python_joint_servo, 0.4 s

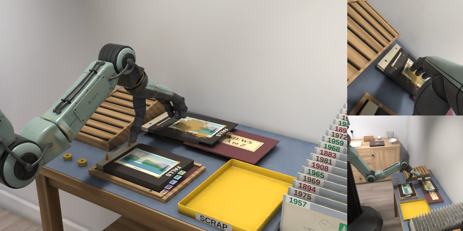R joints -42 20 98 -4 -81 -6, 539 416 71, 8 -8 -99, 71 71 0, 115, tips 19 -35 135, 27 147 134, 6 146 136, -16 147 131. Torso joints 625. Base. Camera 394 -822 666, 14 90 -41, 99 -17 -2
arm.servo_j([-0.738, 0.356, 1.709, -0.064, -1.411, -0.098])
arm.gripper.move(0.115)
arm.move_thumb(0.019, -0.035, 0.135)
arm.move_index(0.027, 0.147, 0.134)
arm.move_middle(0.006, 0.146, 0.136)
arm.move_ring(-0.016, 0.147, 0.131)
torso.move(0.625)
base.move(0.000, 0.000, 0.000)

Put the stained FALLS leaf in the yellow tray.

arm.servo_j([-0.642, 0.572, 1.330, 0.116, -1.250, -0.160])
arm.move_thumb(0.019, -0.035, 0.134)
